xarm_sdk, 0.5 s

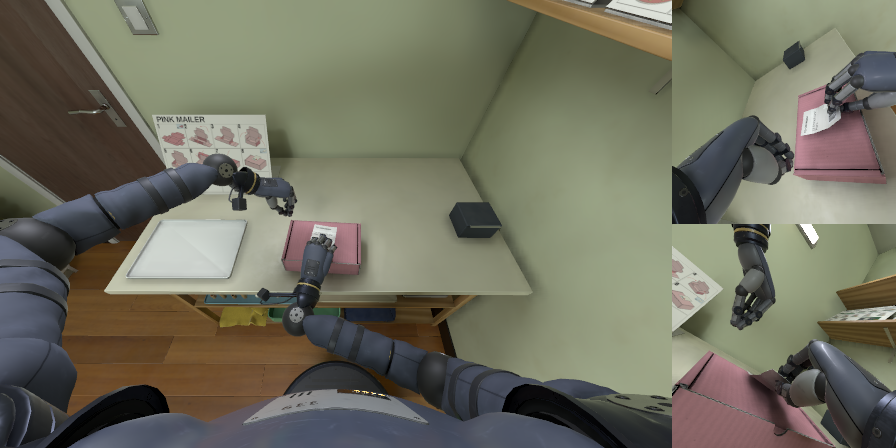R 487 47 890, 80 -19 -56, 54 -14 83, 0, tips 15 42 124, 21 53 125, 4 53 125, -12 49 120, -28 50 109. L 573 148 935, 4 -8 -100, -38 92 -9, 0, tips 15 -41 123, 21 -51 126, 4 -49 125, -13 -51 122, -28 -53 109. Base. Head 0 52. Camera 125 0 1449, 62 0 -79, 0 -100 0
right.set_servo_cartesian([487.2, 47.3, 889.9, 124.2, -0.4, 76.1])
right.set_gripper_position(0)
right.move_thumb(14.9, 42.1, 123.7)
right.move_index(21.3, 53.0, 125.0)
right.move_middle(4.1, 53.2, 125.4)
right.move_ring(-12.3, 48.8, 120.4)
right.move_little(-27.7, 50.4, 109.1)
left.set_servo_cartesian([572.6, 147.9, 934.9, -175.1, 0.2, -157.7])
left.set_gripper_position(0)
left.move_thumb(14.6, -41.4, 123.5)
left.move_index(21.3, -51.3, 125.6)
left.move_middle(3.6, -49.2, 125.0)
left.move_ring(-12.7, -51.3, 122.1)
left.move_little(-27.7, -53.2, 109.2)
base.move(0.0, 0.0, 0.0)
head.move(-0.1, 52.0)

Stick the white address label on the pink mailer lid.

right.set_servo_cartesian([487.3, 47.3, 889.9, 124.2, -0.4, 76.1])
right.move_thumb(15.5, 51.8, 120.2)
right.move_index(20.7, 46.6, 122.6)
right.move_middle(4.5, 49.3, 123.5)
left.set_servo_cartesian([566.5, 62.7, 899.7, -175.1, 0.1, -157.8])
left.move_thumb(15.3, -43.2, 123.0)
left.move_index(21.0, -49.1, 124.8)
left.move_middle(3.7, -48.8, 124.8)
left.move_little(-27.6, -53.4, 109.2)
head.move(-0.2, 51.9)
